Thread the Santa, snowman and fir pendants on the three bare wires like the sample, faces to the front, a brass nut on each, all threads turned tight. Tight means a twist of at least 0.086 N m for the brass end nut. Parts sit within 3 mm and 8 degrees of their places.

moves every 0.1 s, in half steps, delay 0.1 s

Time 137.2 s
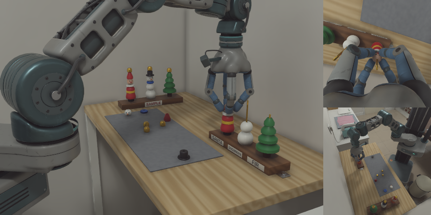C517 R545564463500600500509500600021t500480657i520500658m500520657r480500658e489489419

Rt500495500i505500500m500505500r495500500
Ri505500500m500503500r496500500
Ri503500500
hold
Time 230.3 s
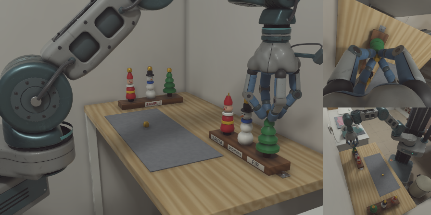C517 R561557427500600500400500500015t500483657i517500657m500517657r483500657e494488401

R500498500500588500500
R500498500500608500500
R500498500500610500500t500505498i490500496m500491496r511500495
R500500500500610500500t500506497i489500495m500490495r512500494
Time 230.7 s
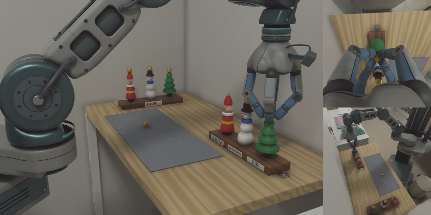C517 R561557427500600500412500548015t500483657i517500657m500517657r483500657e494486401

R500498500500610500500t500507497m500489494e500498502
R500498500500610500500
R500498498500610500500m500490495
R500498500500610500500t500506497i489500494
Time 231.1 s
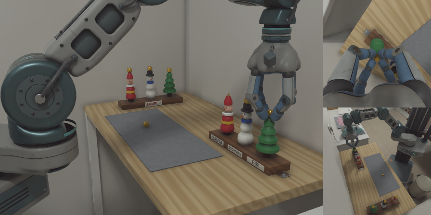C517 R562557427500600500473500596014t500483656i517500657m500516657r484500657e494486402

R500498500500610500500
R500498500500610500500
R500498500500610500500
R498498500500610500500
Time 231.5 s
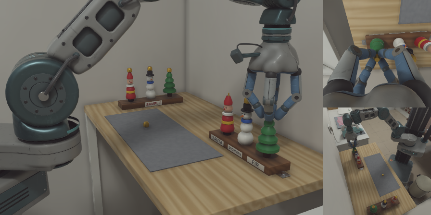C517 R562557427500600500551500586014t500483656i517500657m500516657r484500657e493484404

R498498500502610500500e499496502
R498498500502610500500
R500498500500610500500
R500498500500610500500
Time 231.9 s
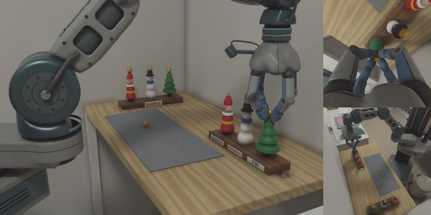C517 R562557427500600500597500524014t500483656i517500657m500516657r484500657e493483406

R500498500500610500500
R498498500500610500500
R498498500500610500500e499496504
R500498500500610500500
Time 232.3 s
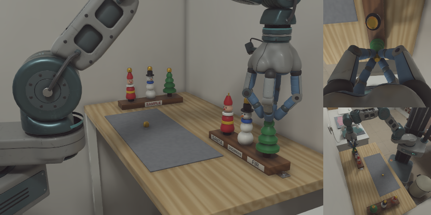C517 R562557427500600500585500447014t500483656i517500657m500516657r484500657e492482408

R500498500500610500500
R500498500500610500500
R500498500500610498500
R500498500500610498500
